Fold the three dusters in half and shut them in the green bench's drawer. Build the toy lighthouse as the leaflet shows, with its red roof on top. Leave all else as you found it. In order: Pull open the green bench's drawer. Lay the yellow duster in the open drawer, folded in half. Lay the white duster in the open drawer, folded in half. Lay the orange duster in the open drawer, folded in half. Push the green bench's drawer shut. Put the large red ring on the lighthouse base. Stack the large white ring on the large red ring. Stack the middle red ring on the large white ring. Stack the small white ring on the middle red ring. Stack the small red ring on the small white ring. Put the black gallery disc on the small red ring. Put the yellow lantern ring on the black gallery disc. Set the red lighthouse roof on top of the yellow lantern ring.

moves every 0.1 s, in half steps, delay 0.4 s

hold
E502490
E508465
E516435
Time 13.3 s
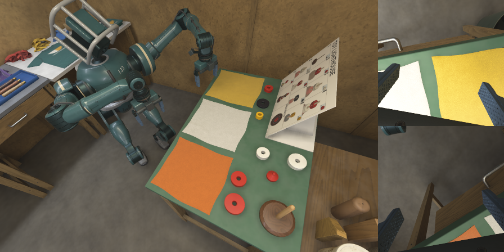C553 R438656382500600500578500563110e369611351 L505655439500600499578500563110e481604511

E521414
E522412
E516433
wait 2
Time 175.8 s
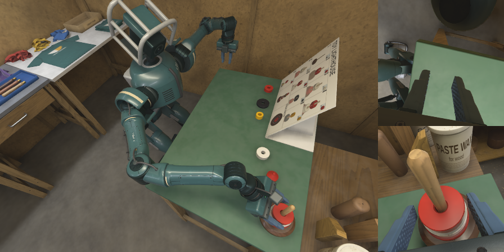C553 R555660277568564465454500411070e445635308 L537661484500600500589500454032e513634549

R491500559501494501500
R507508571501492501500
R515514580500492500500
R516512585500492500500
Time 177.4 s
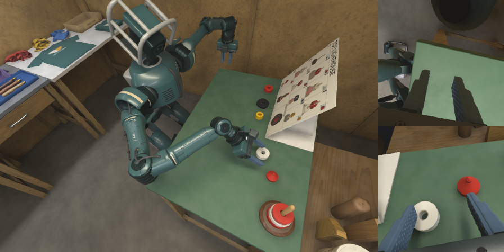C553 R553663329573565477470500404070e446635308 L537661484500600500589500454032e513634549

hold
hold
R504510499
R510520499
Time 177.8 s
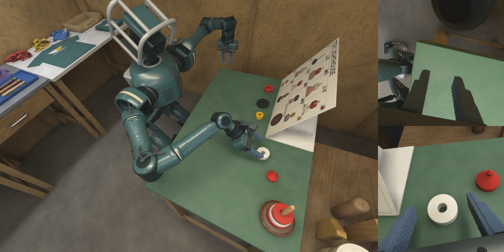C553 R555664337574564480474500403070e450635310 L537661484500600500589500454032e513634549

R514528498
R516530500
R514534498
R511534498
R509530498
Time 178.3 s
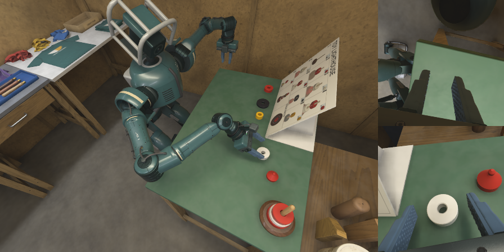C553 R556665337574564480474500403070e451636310 L537661484500600500589500454032e513634549

R507524499
R503514500
hold
hold
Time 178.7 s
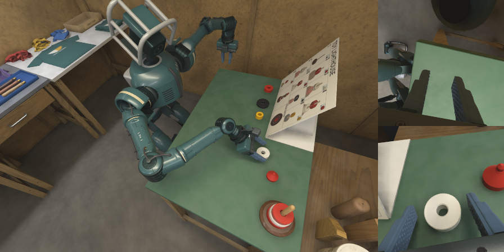C553 R559673337574564480474500403070e453639311 L537661484500600500589500454032e513634549

hold
R500500500500500500493
hold
R500500500500500500493
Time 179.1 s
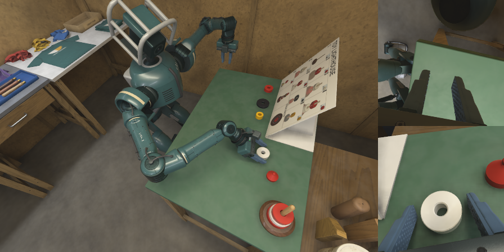C553 R560676337574564480474500403070e453641311 L537661484500600500589500454032e513634549

hold
R500500500500500500493
hold
R500500500500500500493
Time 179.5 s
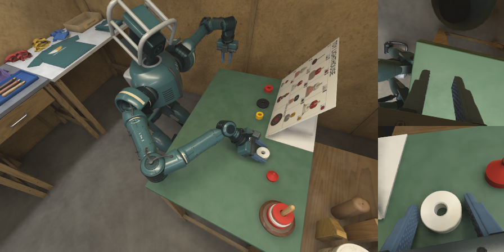C553 R560676337574564480474500403059e453641311 L537661484500600500589500454032e513634549

hold
R500500500500500500493
R500500500500500500504
hold
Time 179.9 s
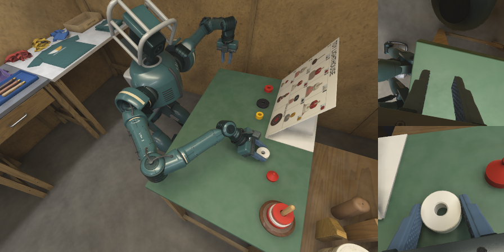C553 R560676337574564480474500403051e453641311 L537661484500600500589500454032e513634549

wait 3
R500484500
R500468500
R500456500e497472500
R500454494
R499448487500502500500
R499448477
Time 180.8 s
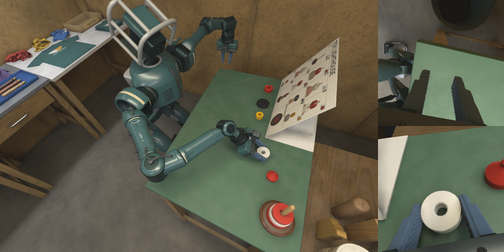C553 R560674337574564480474500403051e453641311 L537661484500600500589500454032e513634549

R498448467500504500500
R497448457500506500500
R497446452500506500500
R496442447500506500500
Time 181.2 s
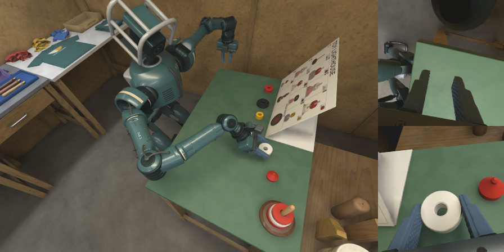C553 R560664335574564480473500404051e453635311 L537661484500600500589500454032e513634549

R495442446500506500500
R496440447500506500500
R496440445499506499500
R495442443499508499500
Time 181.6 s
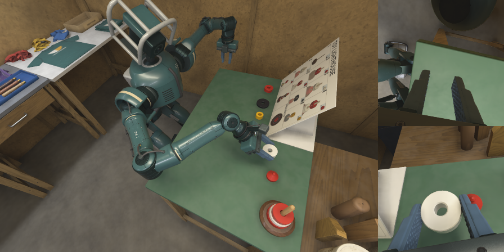C553 R559654327573564477470500405051e451631310 L537661484500600500589500454032e513634549

R497448439500508500500
R498458435500508500500
R499468429500506500500
R497474428500506500500
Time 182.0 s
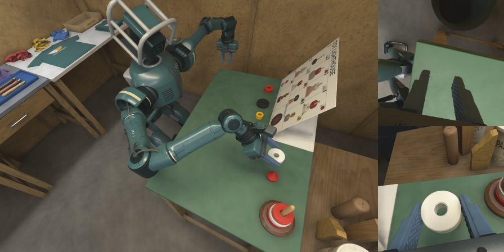C553 R558640314572564474466500406051e449627310 L537661484500600500589500454032e513634549

R497482428500508500500e500490503
R498490432e503492503
R497496433499506499500e501496501
R497500439499506499500
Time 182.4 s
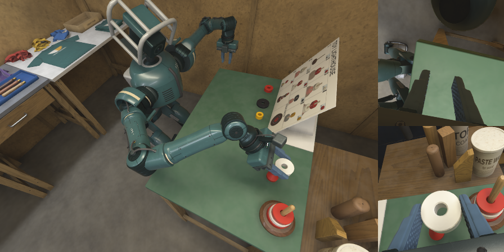C553 R558632300570564470461500408051e449624311 L537661484500600500589500454032e513634549

R496504445500506500500
R499506453500504500500
R499512463
R499514474500502500500
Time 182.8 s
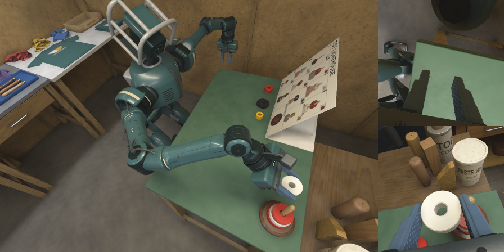C553 R557630286569564467457500410051e450623311 L537661484500600500589500454032e513634549

R499510487
hold
hold
hold
